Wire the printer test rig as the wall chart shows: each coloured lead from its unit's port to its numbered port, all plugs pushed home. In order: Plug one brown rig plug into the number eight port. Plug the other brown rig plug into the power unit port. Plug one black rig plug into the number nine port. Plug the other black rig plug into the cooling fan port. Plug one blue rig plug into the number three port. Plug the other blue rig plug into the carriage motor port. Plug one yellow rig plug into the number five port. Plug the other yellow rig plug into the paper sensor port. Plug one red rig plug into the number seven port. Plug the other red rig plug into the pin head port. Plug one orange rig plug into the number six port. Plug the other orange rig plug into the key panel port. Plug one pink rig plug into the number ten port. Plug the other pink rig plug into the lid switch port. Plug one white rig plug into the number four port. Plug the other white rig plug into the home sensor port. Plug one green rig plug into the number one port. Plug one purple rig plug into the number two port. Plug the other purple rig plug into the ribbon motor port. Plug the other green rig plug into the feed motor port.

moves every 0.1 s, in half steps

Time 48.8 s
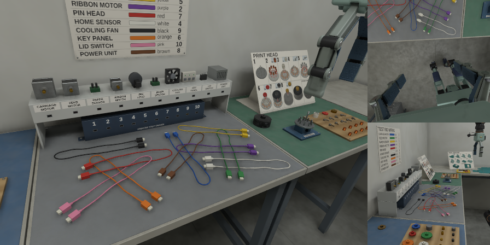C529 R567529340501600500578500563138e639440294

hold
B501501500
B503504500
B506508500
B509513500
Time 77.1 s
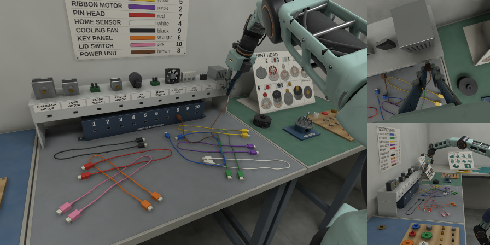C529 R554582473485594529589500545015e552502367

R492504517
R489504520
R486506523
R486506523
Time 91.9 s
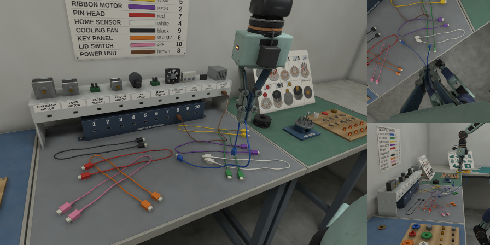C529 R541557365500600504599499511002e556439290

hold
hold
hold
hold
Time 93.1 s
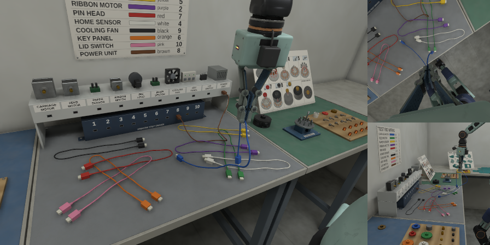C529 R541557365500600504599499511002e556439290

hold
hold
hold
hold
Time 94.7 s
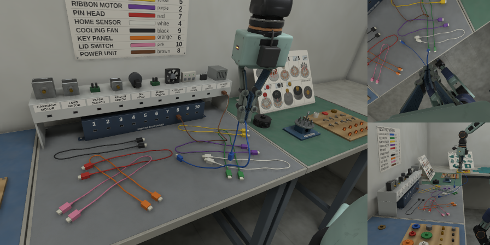C529 R541557366500600504599499512002e556439290

R471500530500494500500
R461500543500494500500
R457500550501492501500
R456500552501492501500e440516537
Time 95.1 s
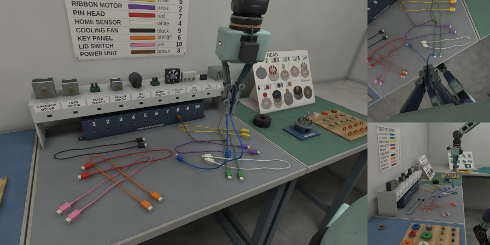C529 R532557375500600504599500517002e545441297

R453500552501492501500e441520535
R453500552500492500500
R457500553501492501500
R457502553501492501500
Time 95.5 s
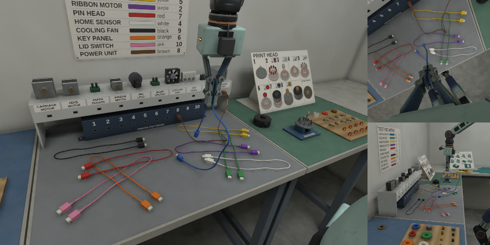C529 R522557387500600503597500523002e533446306

R459502555501492501500
R459502555503492500500
R459504555501492501500
R459506555501492501500
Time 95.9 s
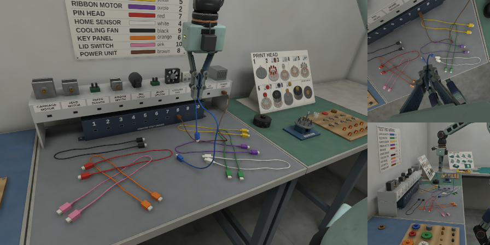C529 R513557399499600503596500529002e526453315

R459508555500492500500
R462510555500492500500
R462512555501492501500
R464518552501492501500
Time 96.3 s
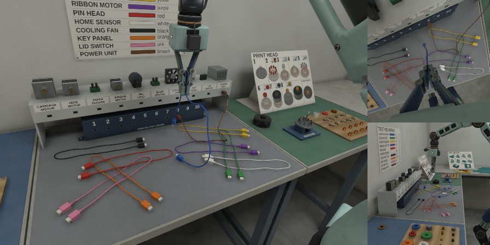C529 R505560412499600503594500535002e520461326

R470526546501494501500
R479528533
R489526517501498501500
R500528500
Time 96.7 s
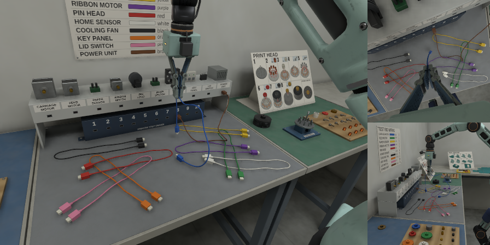C529 R501566418499600503593500537002e517469333

R505532489
R509536479
R514534474
R518534470e495490485
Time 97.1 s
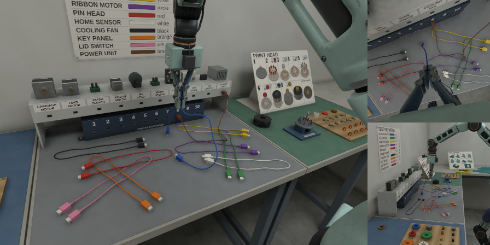C529 R503574413498600504593500537002e517468331

R518532467
R516532466
R519532466
R519532466
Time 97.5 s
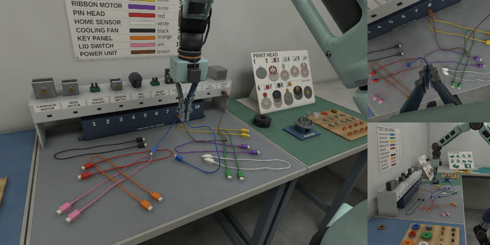C529 R507581405499600504593500537002e517465328

R518532464
R516530466
R518532467
R516532469
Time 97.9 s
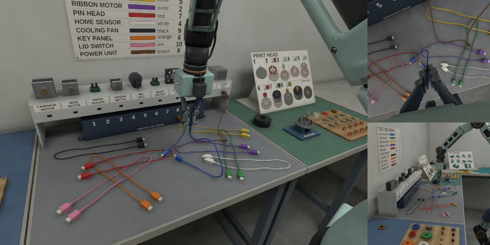C529 R511588397499600504593500537002e518463327

R516534469
R516536471
R516538471
R515540473
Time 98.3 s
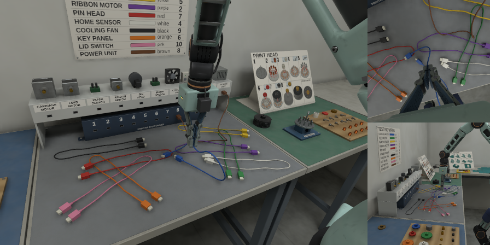C529 R514596391499600503593500537002e518463327

R514540474
R511536480
R507528487
R504514493
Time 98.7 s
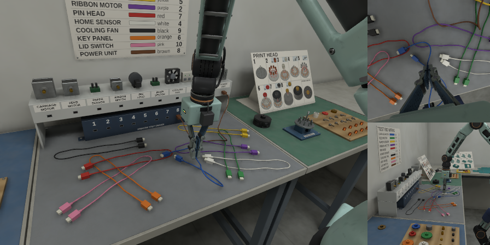C529 R517603387499600503593500537002e519465329

hold
hold
hold
hold
R500500500500500500524
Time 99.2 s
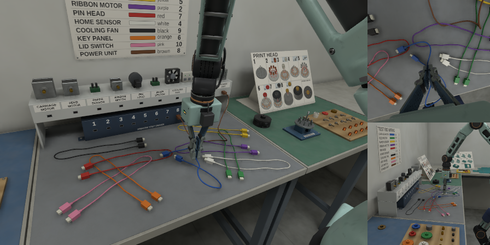C529 R517603387499600503593500537002e519465329

hold
hold
hold
hold
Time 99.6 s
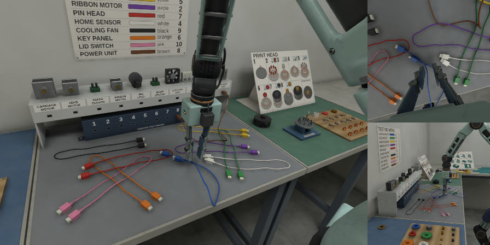C529 R517603387499600503593500537026e519465329

hold
R499498501
R496488504
R489476509503498500500
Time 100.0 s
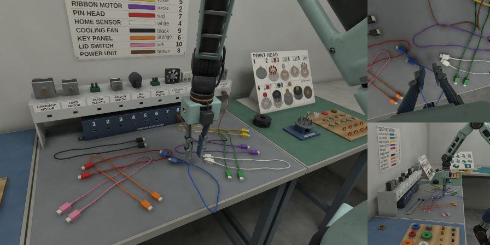C529 R516601388499600504593500538026e519464329

R478468517504494501500
R469468523504494501500
R465472528504494501500
R462476528504492501500
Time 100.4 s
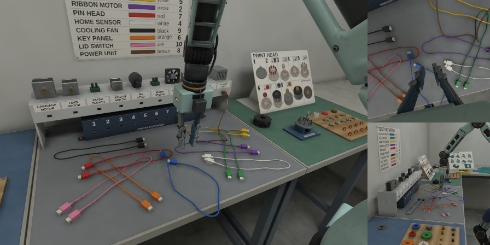C529 R509595393497600507591499542026e518463326

R469484523501494501500e489506497
R479490516501496501500e490506499
R489496509
R497498503
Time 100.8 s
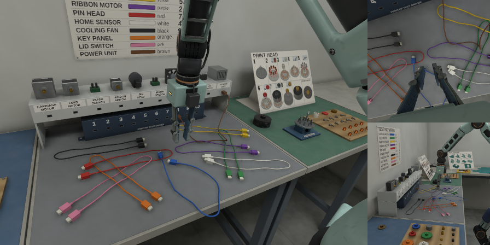C529 R505593396497600508590500544026e516464326

hold
hold
hold
hold
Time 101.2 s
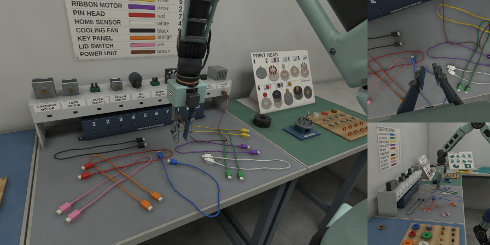C529 R505593396497600508590500544026e516464326

hold
R497482500
R492466500501506501500
R480466500506524503500
